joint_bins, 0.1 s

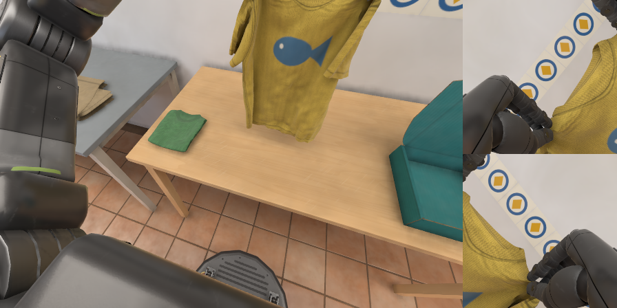R joints 110 30 -67 97 55 -79 42, 570 -67 483, 51 -1 -86, 81 34 47, 0, tips 16 38 125, 22 51 126, 2 49 127, -13 47 121, -28 49 110. L joints 109 36 -67 98 58 -77 38, 570 117 481, 50 0 -86, -81 34 -47, 0, tips 16 -37 125, 22 -51 126, 6 -48 126, -13 -47 122, -28 -49 109. Torso joints 285. Base. Head 18 51. Camera 88 32 566, 56 19 -81, 32 -95 -1

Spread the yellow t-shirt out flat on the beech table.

128 128 128 128 128 128 128 1 128 128 128 128 128 128 128 128 128 128 128 128 128 128 128 128 128 128 128 128 128 128 1 128 128 128 128 128 128 128 128 128 128 128 128 128 128 128 128 128 128 128 128 128
